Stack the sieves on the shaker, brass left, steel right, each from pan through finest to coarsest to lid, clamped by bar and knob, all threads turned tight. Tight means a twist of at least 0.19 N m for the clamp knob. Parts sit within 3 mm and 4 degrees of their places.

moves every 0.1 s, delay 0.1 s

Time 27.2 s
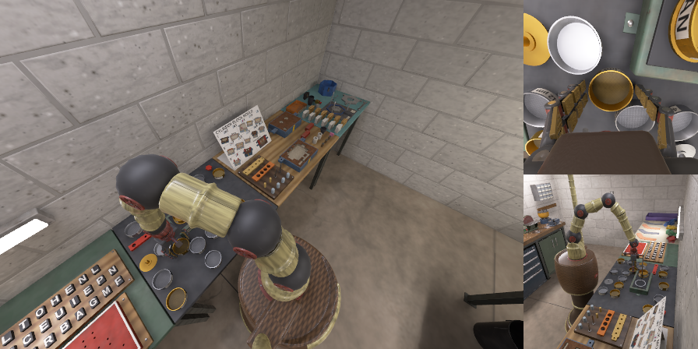C551 R397733314500600500550500586088e447572298

hold
hold
R501489500
R501479500
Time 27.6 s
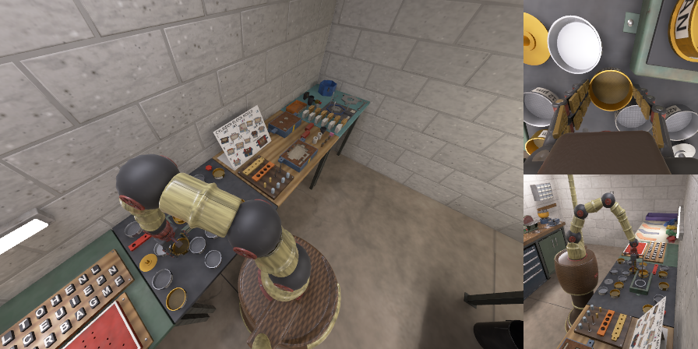C551 R397732314500600500550500586078e447572298

R501466499500502501500
R503460498500507500500
R501460505500521500500
R500467514499534499500
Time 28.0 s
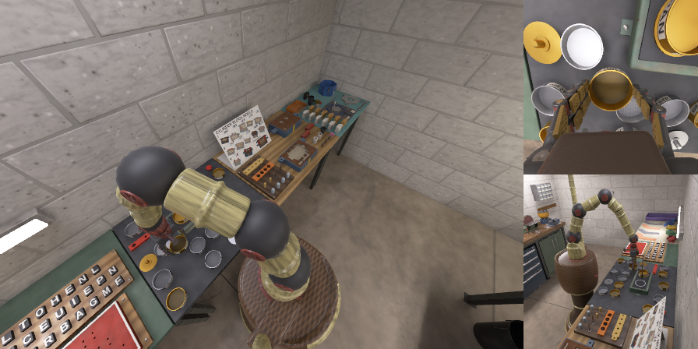C551 R397720314499600500554501584078e454563296

R497474522499542499500
R496479526500545499500
R496482528500546500500
R496484529500546500500
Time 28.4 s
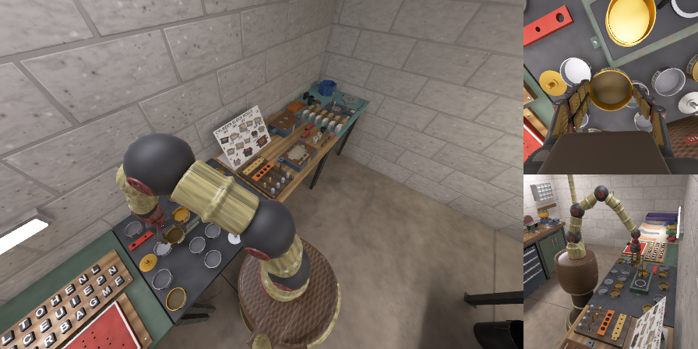C551 R396709322500600499592500539078e458558298

R497489531501546500500
R496494532501546499500
R495499533500544500500
R495501533500538500500
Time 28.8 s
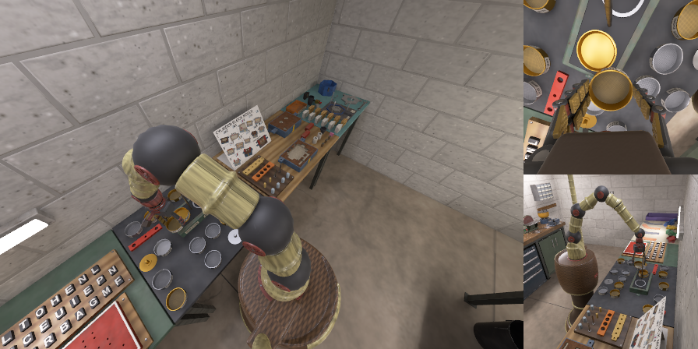C551 R394705334500600499598500479078e459559304

R497502530501525500500
R498502525501512500500
R499502517
R499501511
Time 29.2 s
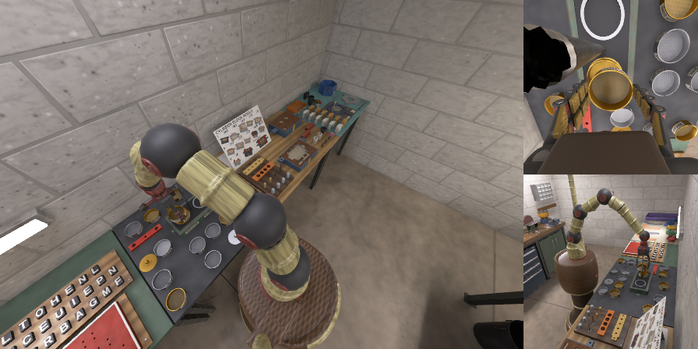C552 R392706348500600499577499436078e457563310

hold
hold
R502498500
hold
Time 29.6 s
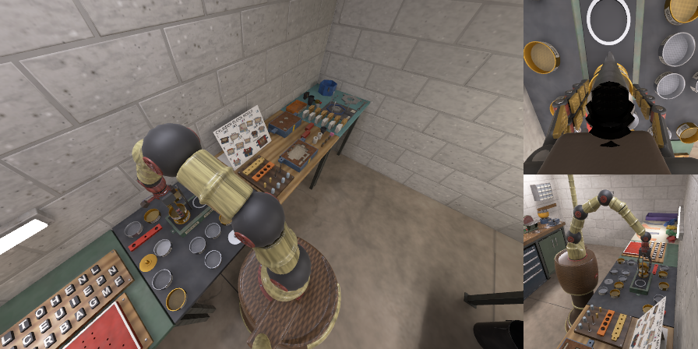C552 R391707351500600500576500436078e456564312

R502499500
R501504500
R501509500
R502509500
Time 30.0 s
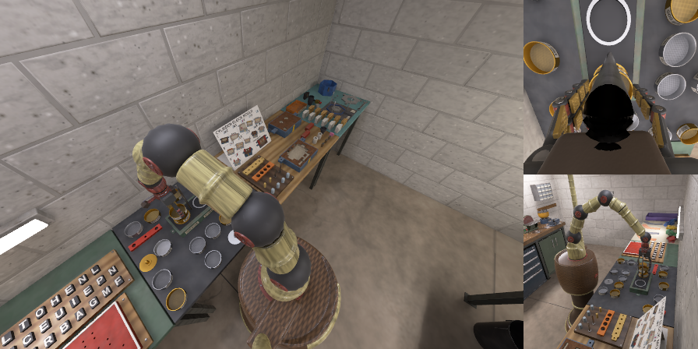C551 R391708351500600500577500436078e456565312

R502506500
R502503500
R501503500500500501518
hold
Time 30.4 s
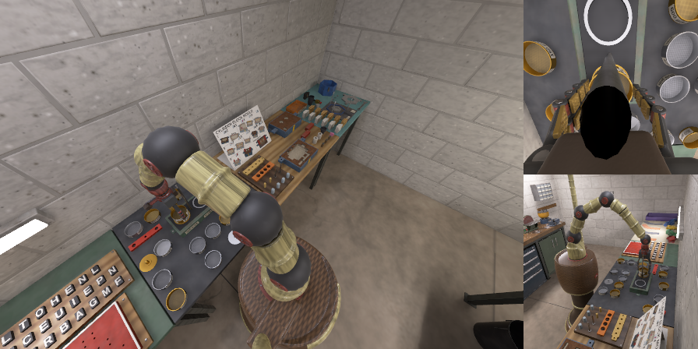C552 R391712351500600500577500436078e455567313

hold
hold
hold
hold
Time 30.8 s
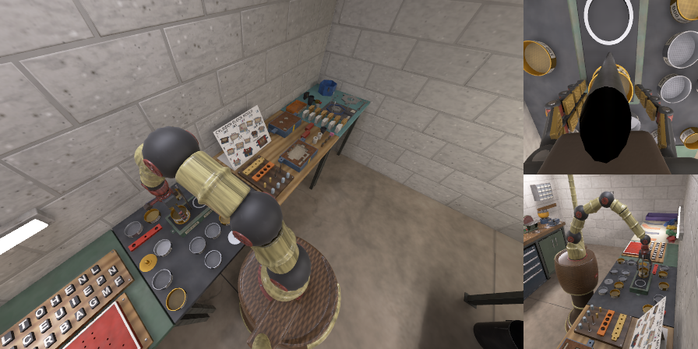C551 R391712351499600500577500436090e454567313

hold
hold
R502489500
R499479501
R489473505
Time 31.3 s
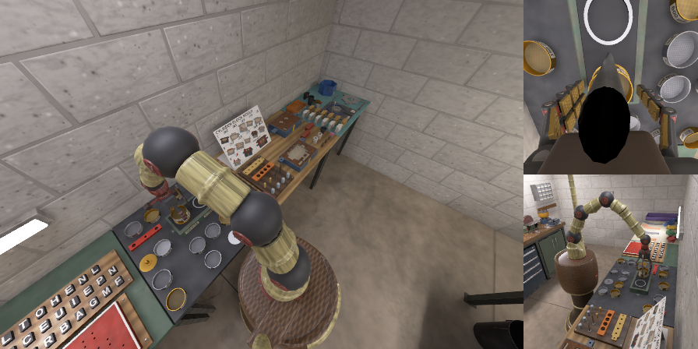C552 R391711351500600499577500436096e455567313

R478475509
R468483520
R464491530
R469501539
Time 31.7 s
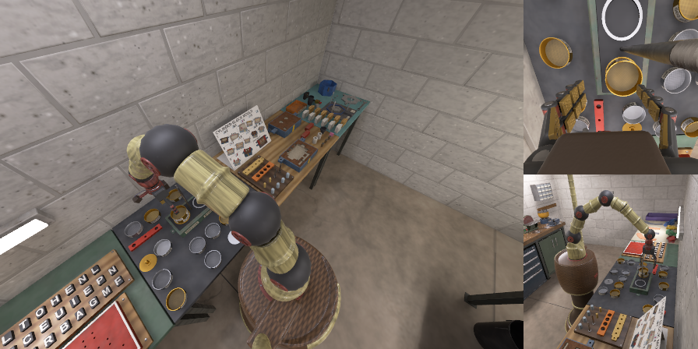C551 R381701356499600500577500436096e453567314

R477509544
R485519543
R489526540
R492531534
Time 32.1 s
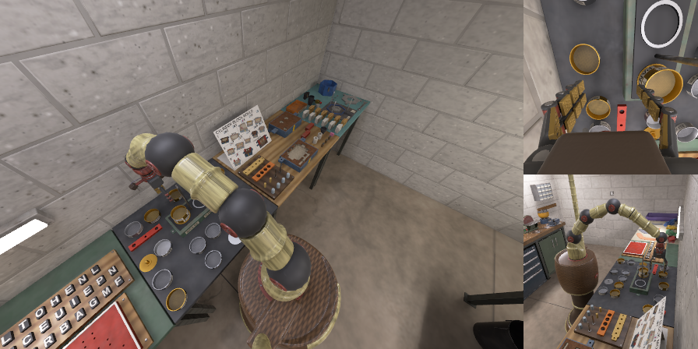C552 R371706373500600499577499436096e446580324

R495531529
R497528522
R498521517
R500514511
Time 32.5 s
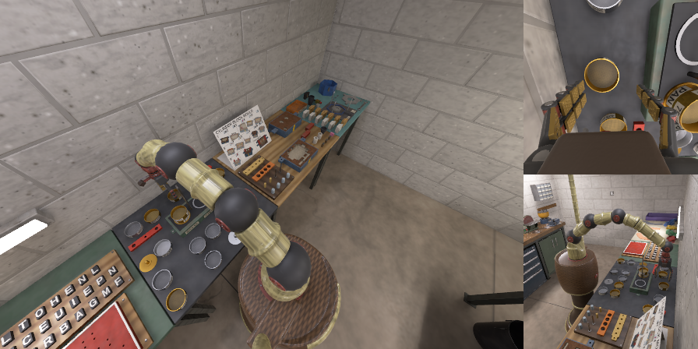C552 R368718385500600499577499436096e441596332

R501508507
R501503504
hold
hold
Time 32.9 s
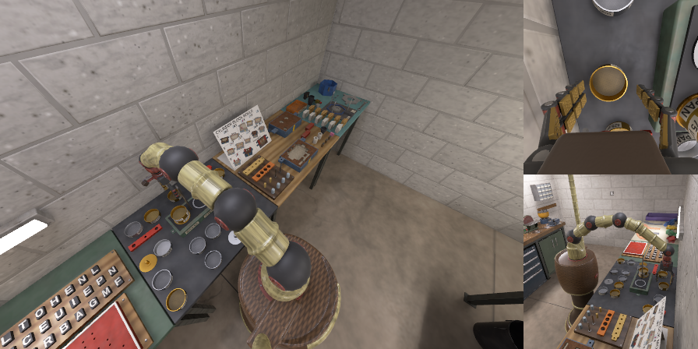C552 R367724390500600499577500436096e440601335

hold
hold
R500507501
R499516503500500500473
R500520502
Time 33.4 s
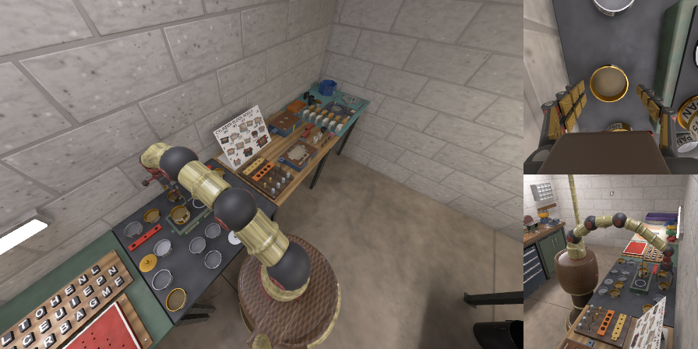C552 R367724390499600500577500436096e439602335

R500515501
R501507500
hold
hold
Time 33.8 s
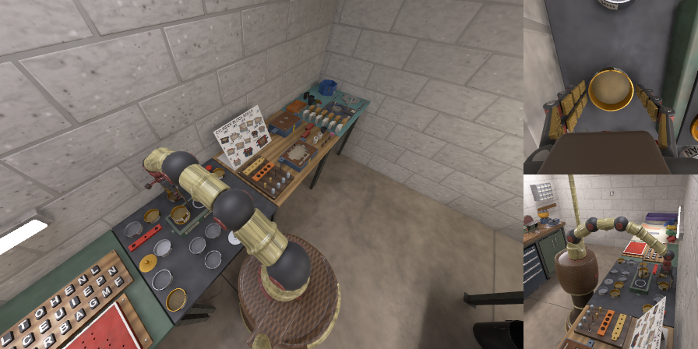C552 R366733390500600499577500436090e438608336

hold
hold
hold
R502489499
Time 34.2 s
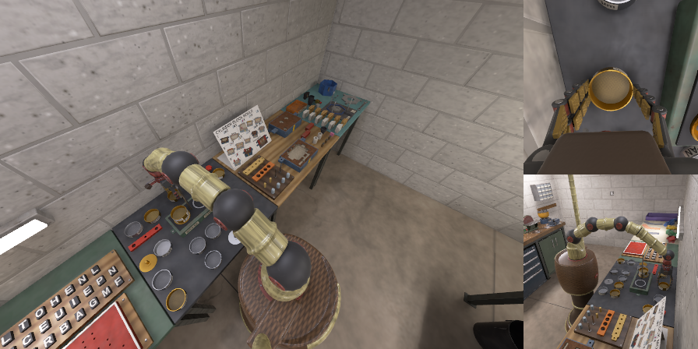C552 R366732391500600500577500436079e438608336

R502477498
R504463491
R508457481
R510454473
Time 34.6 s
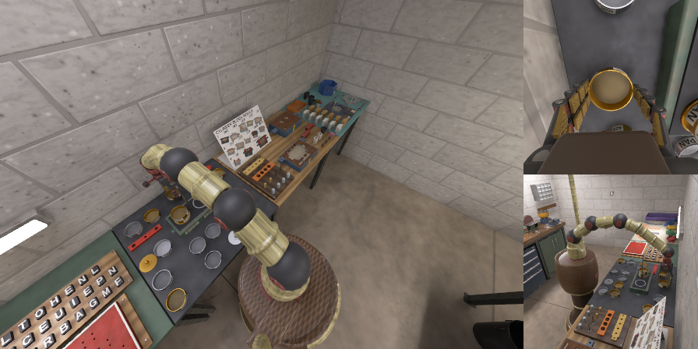C552 R367724389499600500577500436078e440600334

R511457468
R512461464
R514465461
R518471459
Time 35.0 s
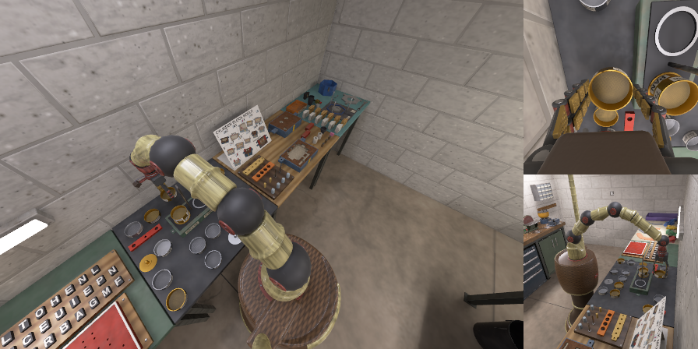C552 R370707376499600500577501436078e445581325

R524480458
R529491462
R531499469
R529503478
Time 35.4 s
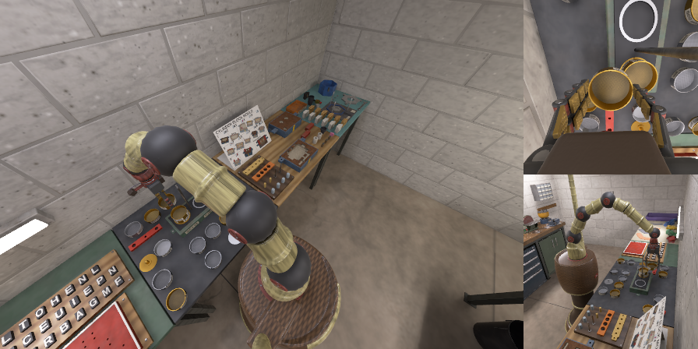C551 R379698359499600500577501436078e453567314

R525503485
R519502491
R513500495
R508499498
